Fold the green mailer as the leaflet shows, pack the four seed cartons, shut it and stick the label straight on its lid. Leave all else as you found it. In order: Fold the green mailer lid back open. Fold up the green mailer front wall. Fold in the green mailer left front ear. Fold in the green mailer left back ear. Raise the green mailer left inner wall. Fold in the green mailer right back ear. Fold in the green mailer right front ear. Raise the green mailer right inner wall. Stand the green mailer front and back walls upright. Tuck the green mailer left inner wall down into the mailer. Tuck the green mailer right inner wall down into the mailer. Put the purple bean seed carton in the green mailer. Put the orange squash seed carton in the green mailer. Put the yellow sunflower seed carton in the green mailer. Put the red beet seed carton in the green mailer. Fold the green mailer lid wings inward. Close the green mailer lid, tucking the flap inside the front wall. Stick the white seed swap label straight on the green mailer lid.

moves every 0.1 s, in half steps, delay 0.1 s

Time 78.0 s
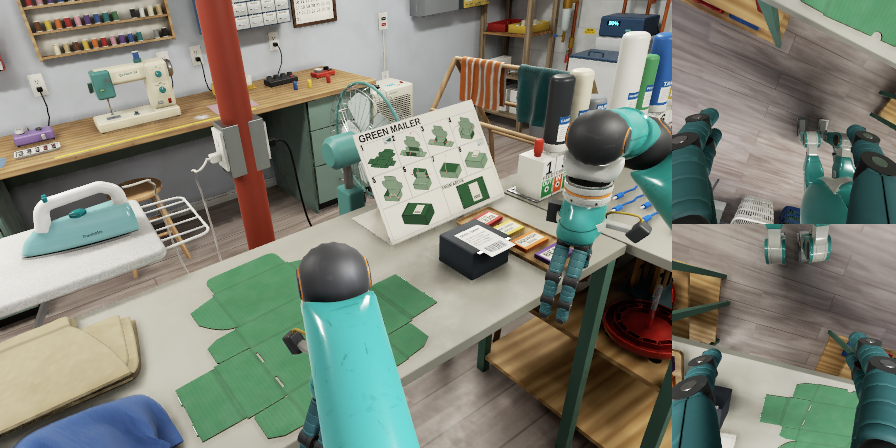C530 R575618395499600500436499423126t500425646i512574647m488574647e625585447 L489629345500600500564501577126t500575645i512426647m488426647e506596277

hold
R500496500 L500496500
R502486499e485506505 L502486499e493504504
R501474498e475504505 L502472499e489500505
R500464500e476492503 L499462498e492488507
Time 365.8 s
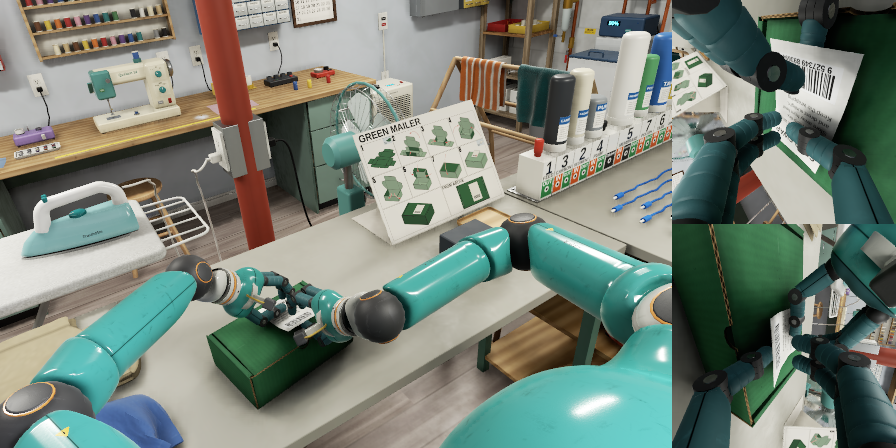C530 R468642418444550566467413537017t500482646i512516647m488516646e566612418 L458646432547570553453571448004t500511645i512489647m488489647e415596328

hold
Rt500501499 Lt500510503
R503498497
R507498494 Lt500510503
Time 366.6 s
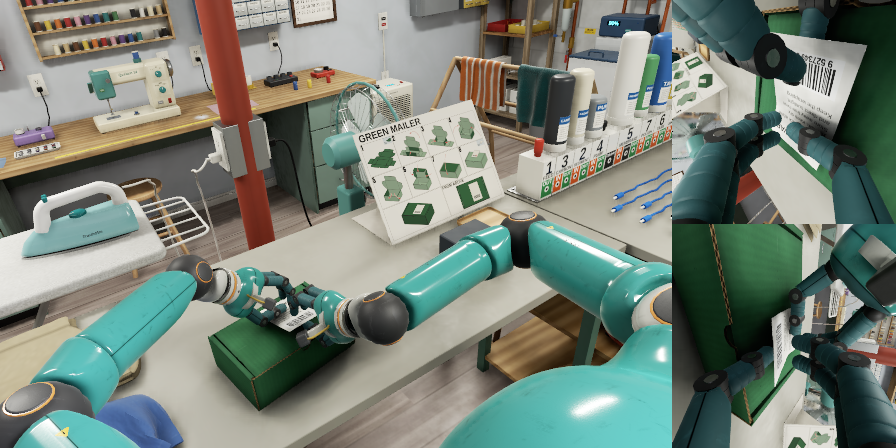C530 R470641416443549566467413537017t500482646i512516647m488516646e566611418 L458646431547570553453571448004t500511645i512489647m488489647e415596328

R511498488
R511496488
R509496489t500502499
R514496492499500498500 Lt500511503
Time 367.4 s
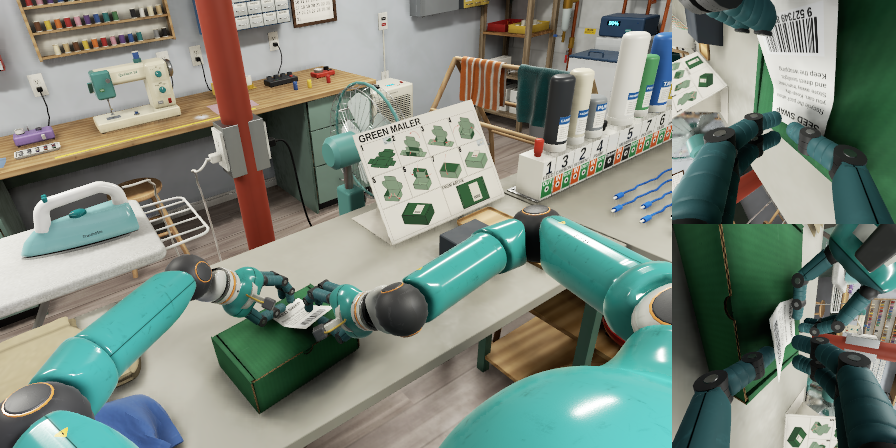C530 R478638417445553565465415539016t500483645i512516647m488516646e574609420 L458645432547570554453571448005t500511645i512489647m488489647e415596328

R510504549473502479500
R510506553472502477500
R510506555472502477500 Lt500511504
R512506553475500478500
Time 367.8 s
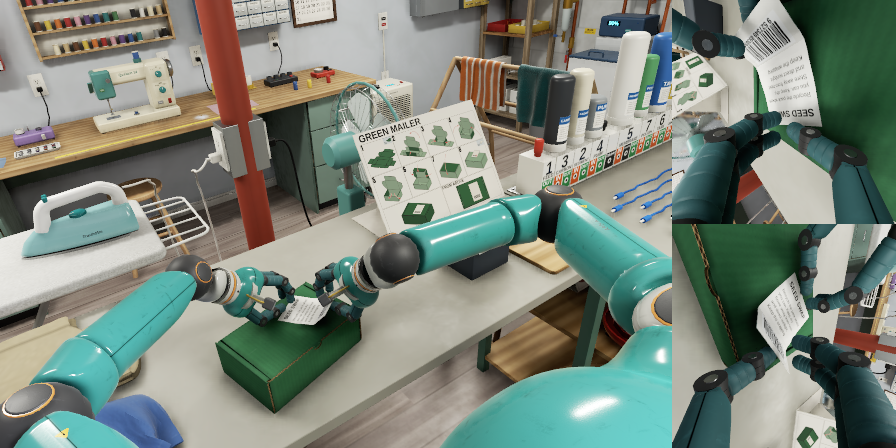C530 R482639427455572553453430554015t500483645i512516647m488516646e579601421 L458646432547570554453571448005t500511645i512489647m488489647e415596328

R506504534484500488500
Rt500500501 Lt500511503
R501502502499500498500
hold
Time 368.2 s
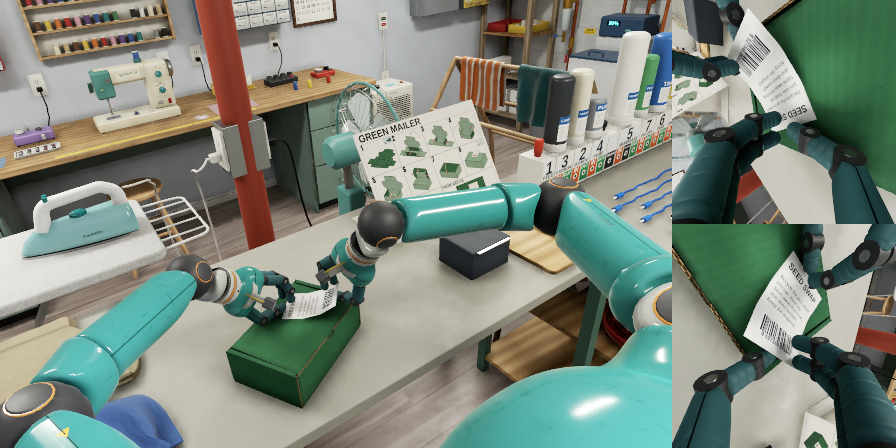C530 R484640434462582543447443562015t500484645i512516647m488516646e580599421 L458646432547570554453571448005t500511645i512489647m488489647e415596328

hold
hold
hold
R500502500506488505500 Lt500510503
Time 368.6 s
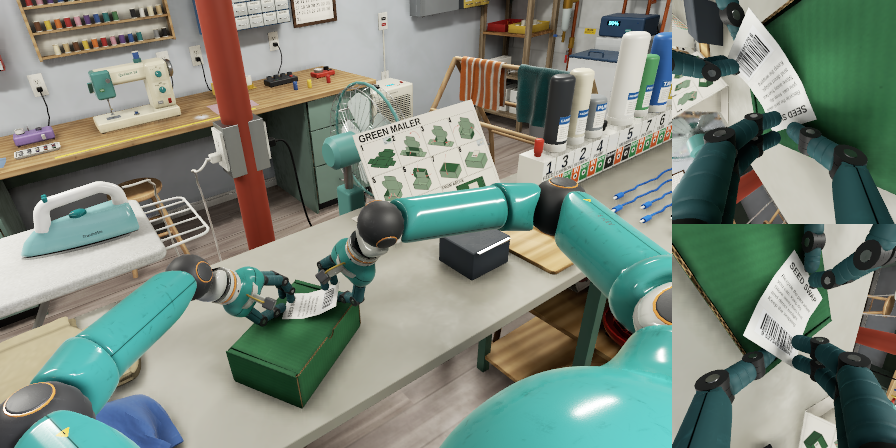C530 R484640434463582543447443562016t500483646i512516647m488516646e579599421 L458646432547570554453571448005t500511645i512489647m488489647e415596328

R499502498509476510500
R501500498510472514500
R501500498510472514500e547502496
R499500498510474514500
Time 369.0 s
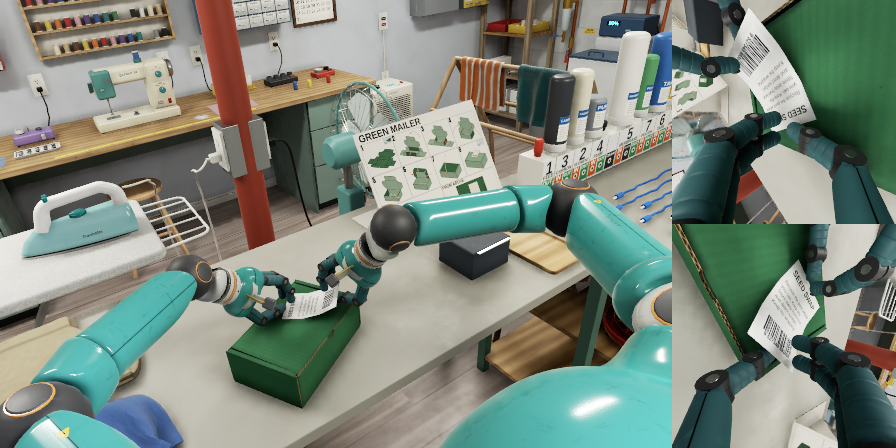C530 R484640433452577542442436551016t500483646i512516647m488516646e586600421 L458646432547570554453571448005t500511645i512489647m488489647e415596328

R499502498510474514500
R502502499508472514500
R502502499506472515500
R502502499506472515500
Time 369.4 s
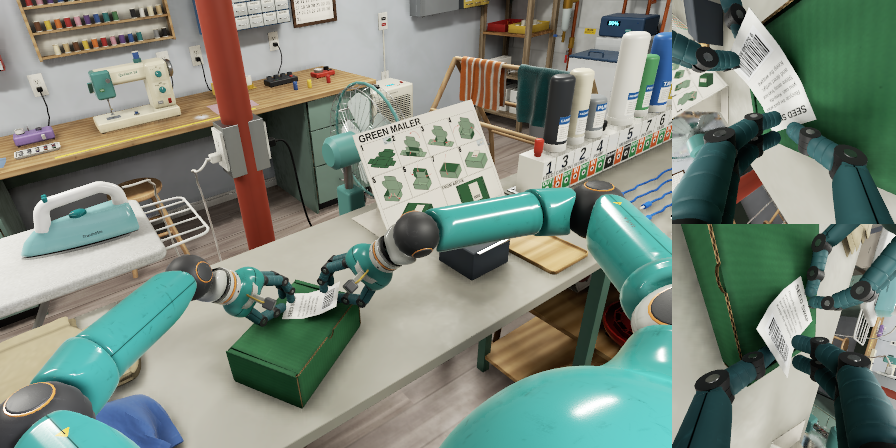C530 R483640433436568536441427534016t500483646i512516647m488516646e596601420 L458646432547570554453571448005t500511645i512489647m488489647e415596328

R502502499506472515500
R500500500505472515500
R500502500503472516500 Lt500510503
R502502501503472516500
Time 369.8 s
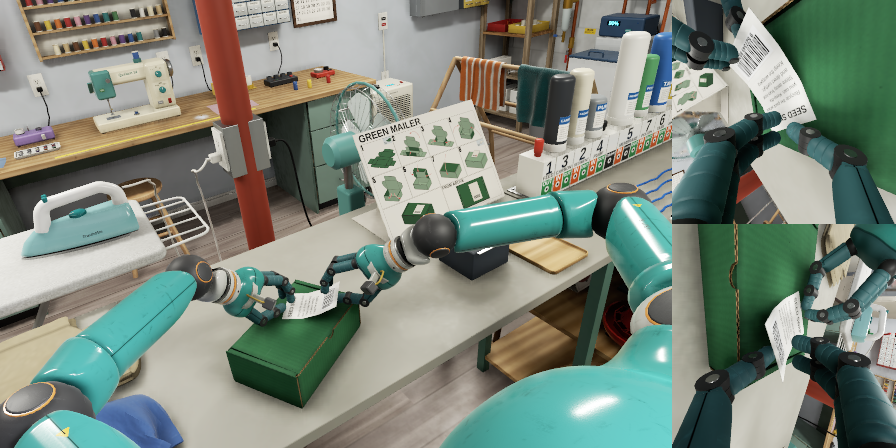C530 R484640432423559524444419518016t500483646i512516647m488516646e604602418 L458646432547570554453571448005t500511645i512489647m488489647e415596328

R502502501503474516500e519482494
R501500502503484510500
hold
Lt500509503
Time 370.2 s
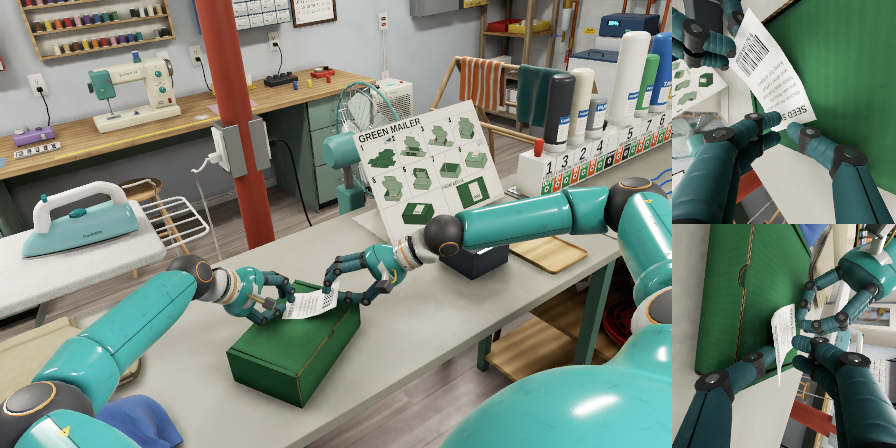C530 R484640432414550511450413506016t500483646i512516647m488516646e608599417 L458646432547570554453571448005t500511645i512489647m488489647e415596328

R500500500
Rt500505500i500495500m500497501 L497508497
Rt500506500i500494500m500496501 L497496497
R500502500t500506500i500494500m500495500 L495484491
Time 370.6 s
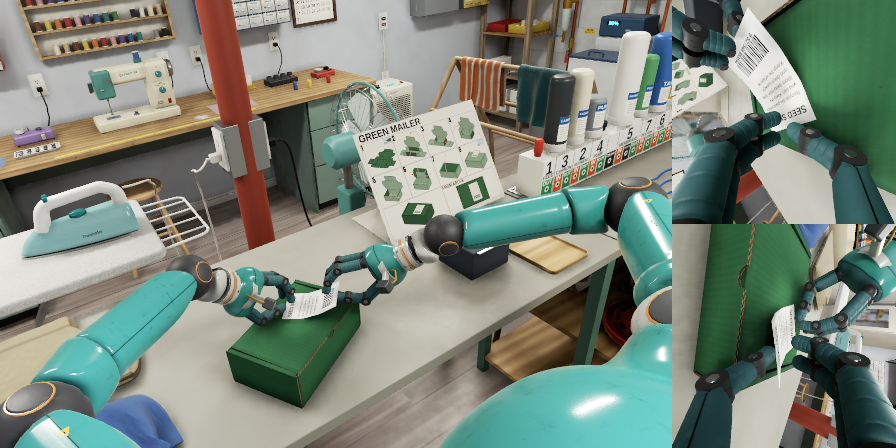C530 R484640432414550511450414506014t500484646i512515647m488515647e608599417 L458646432547570554453571448005t500511645i512489647m488489647e415596328

Rt500506500i500494500m500494500 L488486466t500507503
Rt500506500i500494500m500494500 L479494442t500502501
R500502500i500495500m500494500 L472500427t500494498
Rt500502499i500498499m500498499 L475502430t500492497e466486435
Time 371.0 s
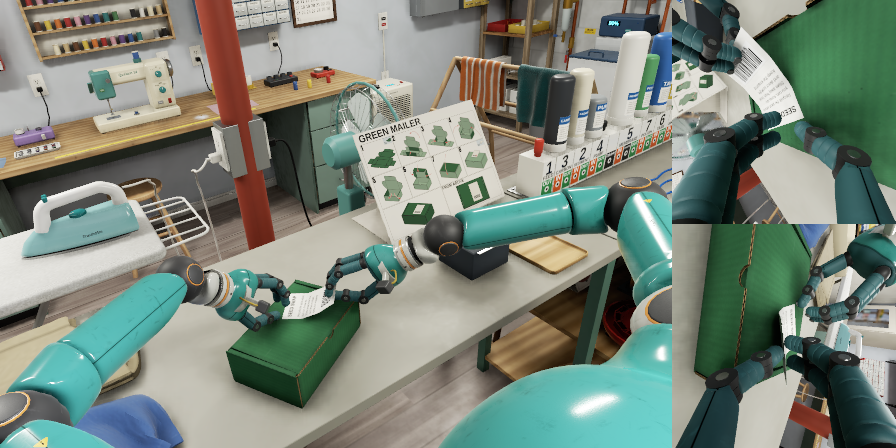C530 R484640432414550511450414506000t500492646i512508647m488509647e608599417 L455643425546571553453571447013t500520648i512489647m488489647e411594322

Rt500505497i500496497m500497498 L486508458
R500502500t500508496i500493497m500495497 L494512487
Rt500509496i500493497m500494497 L499516498
R500502500t500509496 L500514500
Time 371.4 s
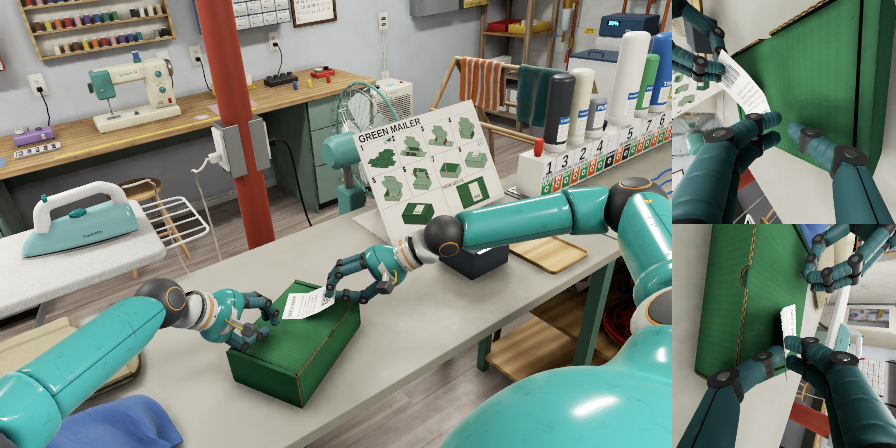C530 R484641432414550511450414506000t500493646i512507647m488508647e608600417 L452645415547571553453571447006t500512646i512489647m488489647e406592313

Ri500493497
R500502500
hold
R500502500 Lt500503502
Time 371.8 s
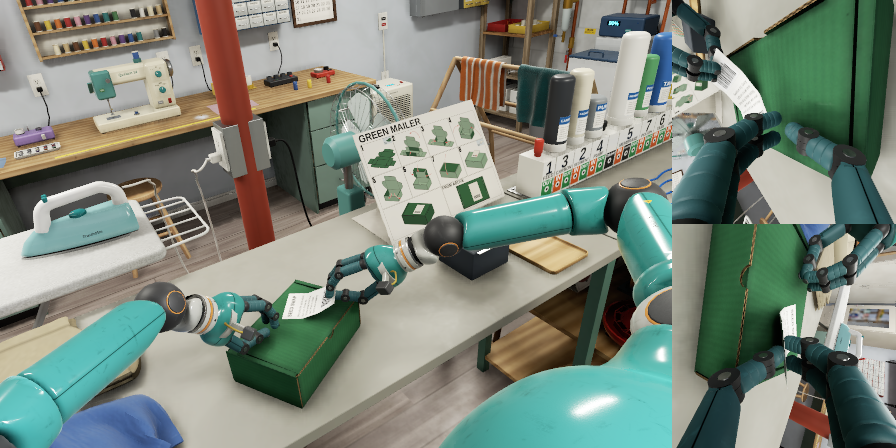C530 R484641432414550511450414506000t500493645i512507647m488507646e608600417 L452646415547571553453571447003t500510644i512489647m488489647e406593313

R500502500
Lt500504502
hold
Lt500505502
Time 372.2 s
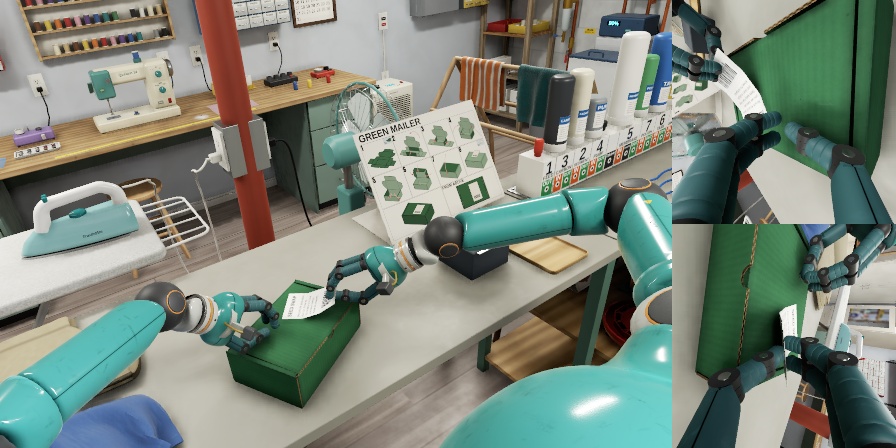C530 R484641432414550511450414506000t500494645i512507647m488507646e608600417 L452646415547571553453571447003t500510645i512489647m488489647e406593313

hold
R498496501
R494490502 Lt500506502
R492486500
